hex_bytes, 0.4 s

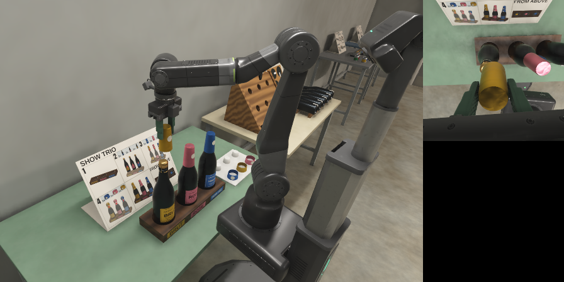R -115 461 787, 0 100 1, 56 -1 83, 43. Base. Camera 1609, 5 52 85, 100 -9 0

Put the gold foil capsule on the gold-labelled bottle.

7C673892A8007EE7BBB45800800800
